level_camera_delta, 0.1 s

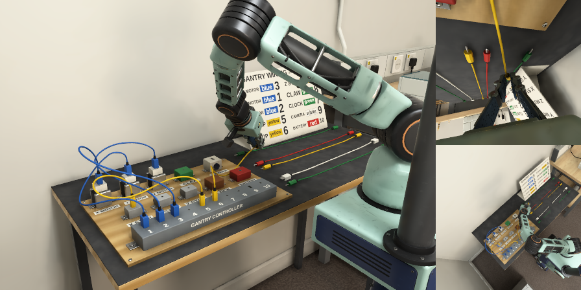R 128 455 1159, 33 69 64, -88 -2 48, 13. Base. Camera 514, 0 37 93, 100 1 0

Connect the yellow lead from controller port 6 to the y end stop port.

R482449480483505515494 B500500500
